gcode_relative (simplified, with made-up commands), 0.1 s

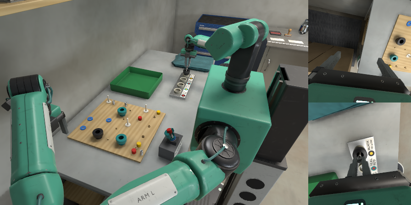R 346 -746 116, -1 0 -100, -100 5 1, 13. L 571 339 278, 1 0 -100, 0 -100 0, 110. Camera 118 619 767, 27 -75 -60, -94 -35 2

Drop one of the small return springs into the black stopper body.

T1 G91 G1 X-0.5 Y0.1 Z-3.9 A0.0 B0.0 C0.0 S7.6
